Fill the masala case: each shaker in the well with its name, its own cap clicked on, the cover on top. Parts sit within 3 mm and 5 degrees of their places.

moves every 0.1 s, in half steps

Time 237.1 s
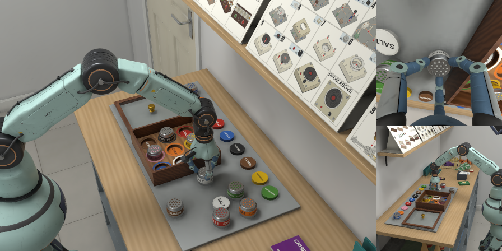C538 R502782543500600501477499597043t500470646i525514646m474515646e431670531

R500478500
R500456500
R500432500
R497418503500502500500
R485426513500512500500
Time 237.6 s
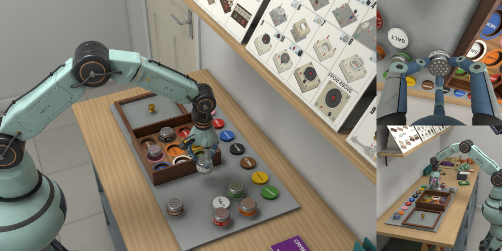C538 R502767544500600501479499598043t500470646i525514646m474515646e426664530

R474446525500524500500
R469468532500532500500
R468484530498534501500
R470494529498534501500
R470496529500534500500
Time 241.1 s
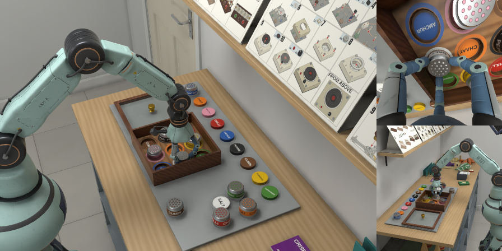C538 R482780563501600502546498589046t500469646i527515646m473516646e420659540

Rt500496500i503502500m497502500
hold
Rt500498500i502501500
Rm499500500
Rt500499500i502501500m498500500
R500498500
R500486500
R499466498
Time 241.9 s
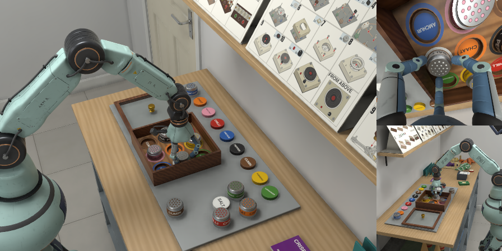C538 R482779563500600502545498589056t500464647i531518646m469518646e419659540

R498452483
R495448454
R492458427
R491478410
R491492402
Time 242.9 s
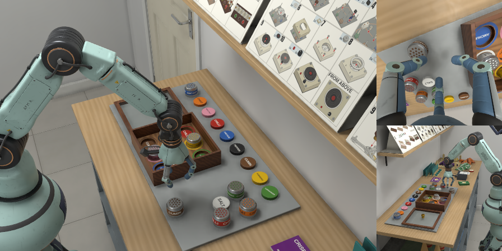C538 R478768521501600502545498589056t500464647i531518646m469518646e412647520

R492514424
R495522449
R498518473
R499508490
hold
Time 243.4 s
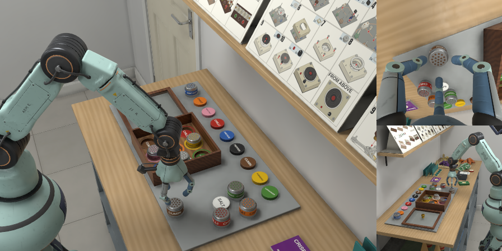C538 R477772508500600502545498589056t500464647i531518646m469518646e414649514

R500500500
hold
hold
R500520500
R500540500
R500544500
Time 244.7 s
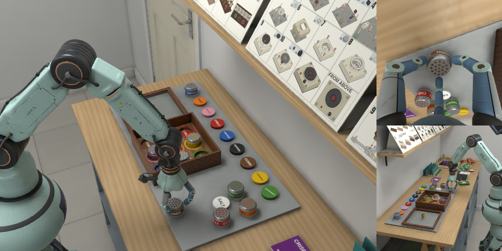C538 R477782508501600501545499589056t500464647i531518646m469518646e419654514

hold
R500502500t500505500
Rt500505500i496498500m504498500
Rt500499500
Rt500499500i499500500m499500500
Rt500507498i494496498m506496498
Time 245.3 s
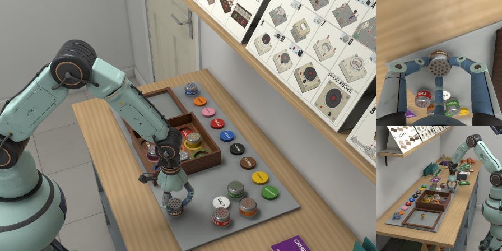C538 R477782508501600501545499589046t500469647i527515646m473515646e419654514

hold
Ri494496498m507496498
Rt500507498i493496498m508496498
Rt500508497i491495497m509495497
Rt500509497i490494496m510494496
R500496500t500510497i489494496m511493496
R500476500t500510497i488493496m512493496
R498450501t500511496i487492495m513492495
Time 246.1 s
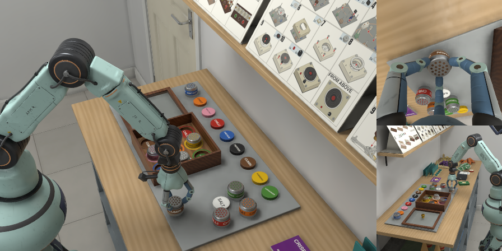C538 R477779508501600501545499589044t500471646i526515646m474515646e418653514

R497424505t500512496i486492495m514491495
R495410515500498500500t500513496i485491494m515491494
R486424544500492500500t500513495i484490493m517490493
R475450578500486500500
R468476597501482502500t500515494i482489492m519489492
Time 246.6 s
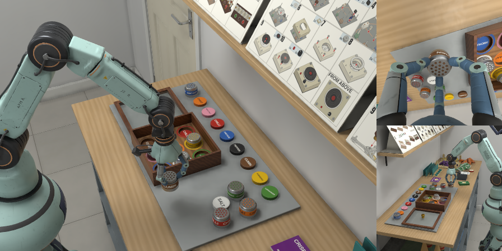C538 R473760521501600501539499592043t500471646i526515646m474515646e405643519

R466492604501480502500
R465500602500476500500
R466502601500474500500
R465500602501474502500
R466500604501474502500
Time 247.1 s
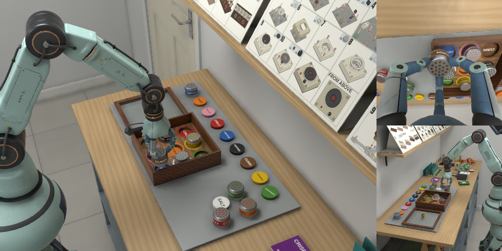C538 R464760546501600501519499598043t500471646i526515646m474515646e399640530

R465500602500474500500
R465502602502474499500
R466500604503476500500
R467500603501478502500
R469504599501480502500
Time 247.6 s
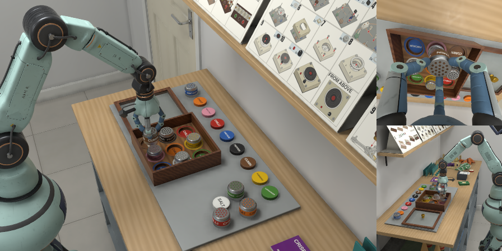C538 R454760578501600500494500600043t500471646i526515646m474515646e396641541

R470508590501484502500
R477514571503488500500
R484518546
R494512521502498499500
Rt500514495i481490492m518488492
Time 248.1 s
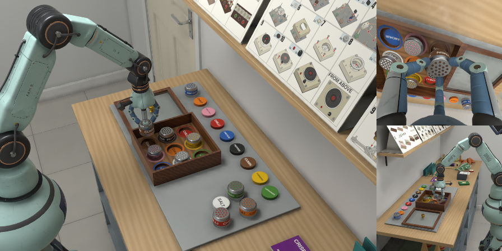C538 R449764591501600501486499599043t500471646i526515646m474515646e397644549

R500500500
R500500500501500502500
hold
hold
hold
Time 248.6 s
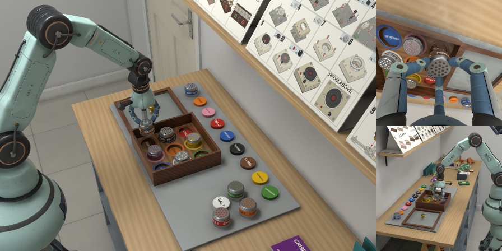C538 R449764591500600502486499599043t500471646i525515646m474515646e397644549

R499514498
R499530498
R499540498501500502500
R499544498504500502500
R499540498
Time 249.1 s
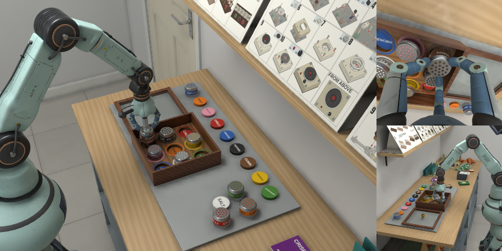C538 R449773591499600503486497599043t500471646i525515646m474515646e400647551

R500530500
R500522500
R500518500
R500514500
R500512500
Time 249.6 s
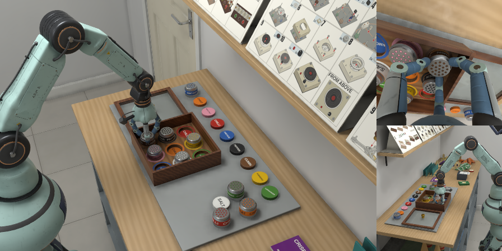C538 R449779591499600503486497599043t500471646i525515646m474515646e403650553

R500512500
R500510500
R500506500
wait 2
Rt500507498i491494497m510494497
R500502500t500499500i499500500m501500500
Rt500498500i502501500m498501500
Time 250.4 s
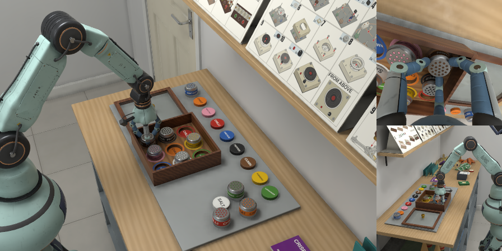C538 R449780591500600503486497599044t500470646i526516646m473515646e404651554

R500496500t500496500i503502500m497502500
R502476499i503502500m497502500
R506454492i502501500m498501500
R528446471t500498500i502501500
R552452450t500498500
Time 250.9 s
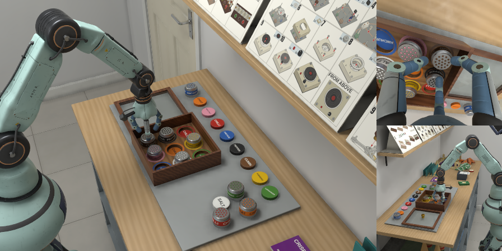C538 R450773590500600503486497599052t500467646i529518646m470517646e402647550

R567472434
R576488426i501500500
R579498423499500498500
R577500424
R576500426
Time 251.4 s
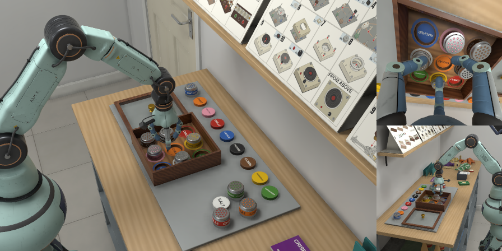C538 R471768569500600503486497599054t500465646i531518646m470517646e409649540

R577500424497500497500
R577502424
R579500426
R577500424500500497500
R579500423499500496500
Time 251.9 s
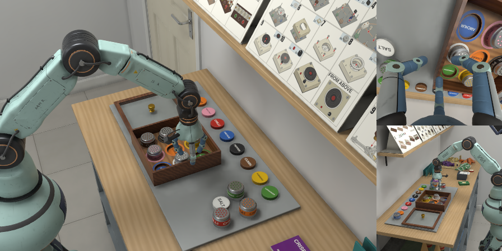C538 R491768550501600503486497599054t500465646i531518646m470517646e420657532

R579500423
R577502424
R577502424
R579500426499500496500
R579500426
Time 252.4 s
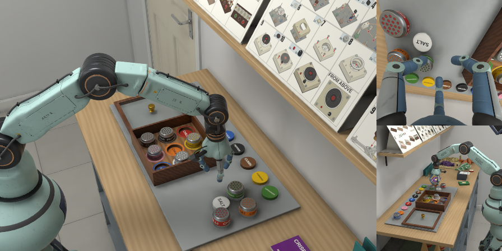C538 R514768527503600502486498599054t500465646i531518646m470517646e432671522

R577502424
R576504426
R571508433
R554518450
R535524470
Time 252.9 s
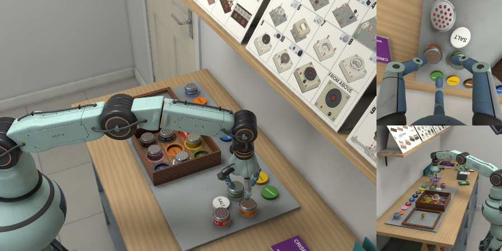C538 R532769509503600502486498599054t500465646i531518646m470517646e444700512

R517516486
hold
R501498502499500498500
hold
hold
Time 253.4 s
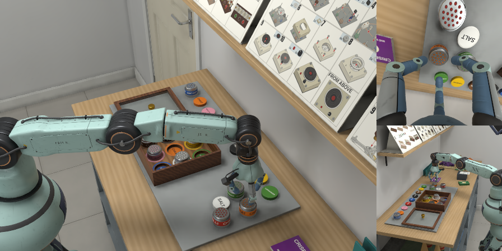C538 R535772506504600502486499599054t500465646i531518646m470517646e446709511

hold
R500522500t500497500i502501500m498501500
R502542499
R502546499
R503538500499500498500
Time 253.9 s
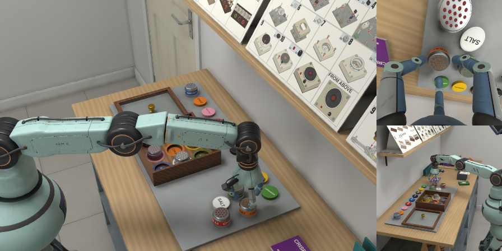C538 R535779506504600502486499599059t500462646i532519646m468518646e446711511

R500524500
R500510500
R500504500
hold
hold
R500502500t500504500i496498500m504498500
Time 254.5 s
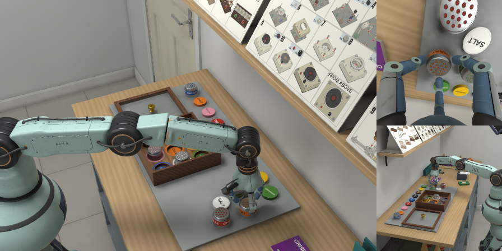C538 R535782506505600501486500599059t500462646i532519646m468518646e446711511

hold
R500502500t500504500i496498500m504498500
Rt500504500i496498500m504498500
Rt500501500i496498500m504498500
Rt500499500i501500500m504498500
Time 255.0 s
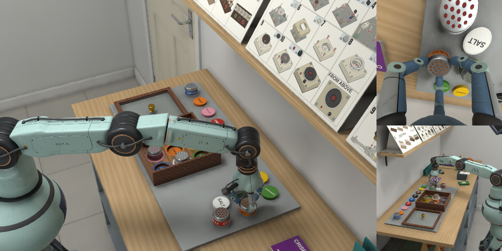C538 R535783506505600501486500599049t500466646i528517647m474515647e446711511

Rt500501500i499499500m501500500
Rt500507499i493495498m506496498
hold
Ri492495498m506496498
Ri494496498m507496498
Ri494497498
R500498500t500507498i493496498m508495497
R500478500t500508498i492496498m509494497
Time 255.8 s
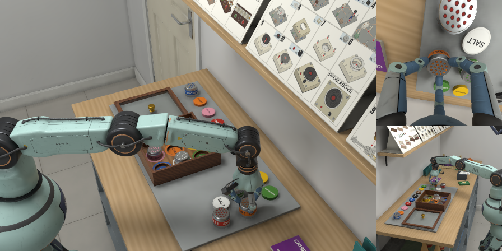C538 R535782506504600501486500599044t500468647i525515646m475515646e446711511

R500452500t500509497i492495498m510493496
R498424501t500510497i490495497m511493496
R494412508i489494496m512492495
R481430524t500511496i488493495m514491494
R468458539t500512496i487492495m515491494
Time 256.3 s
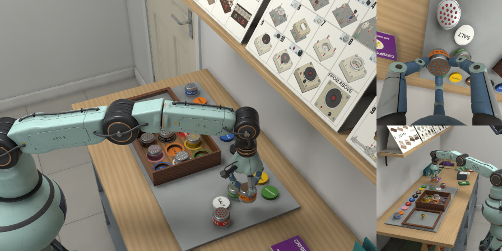C538 R534765508505600501486500599043t500469646i525515646m475514646e444697513

R460470545t500513495i486491494m516491493
R451480559i485491494m517490493
R438490572t500514495i484490493m518489492
R432496583t500515495i483489492m519489491
R432498583
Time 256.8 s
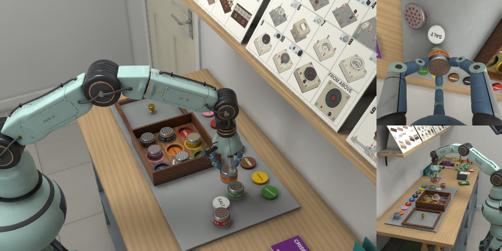C538 R519760526505600501486500599043t500469646i525515646m475514646e433671522

R431500582
R431500582
R432500580
R432500583
R433500582
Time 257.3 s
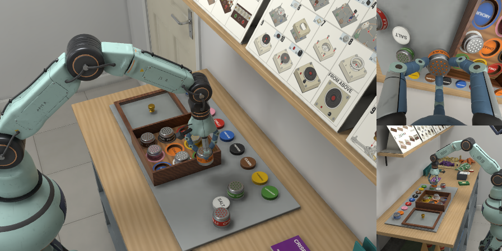C538 R500761549505600501486500599043t500469646i525515646m475514646e421658532

R433500582
R432500583
R432500583
R435502578
R440504574
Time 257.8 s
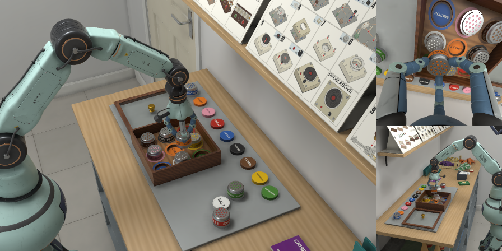C538 R482761571505600501486500599043t500469646i525515646m475514646e411651542

R453512559
R466518540
R483514520
R495504507
hold
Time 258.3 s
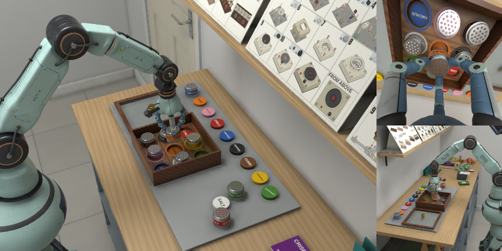C538 R474764581504600501486500599043t500469646i525515646m475514646e408651546

R500500500
hold
hold
R500514500
R503528500500500503500
R503540500501500504500
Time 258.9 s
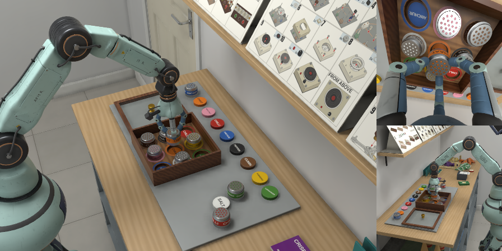C538 R474768581503600501486499599043t500469646i525515646m475514646e410652547

R503546500502500506500
R500540500
R500530500501500502500
R499522498
R500516500
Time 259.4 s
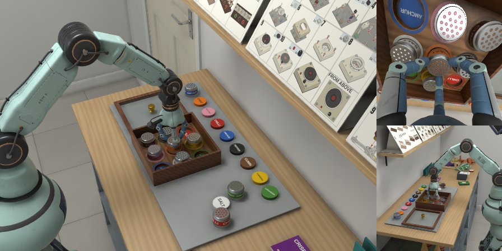C538 R474777581501600502486498599043t500469646i525515646m475514646e415658549

R500514500
R500514500
R500512500
R500510500
R500506500
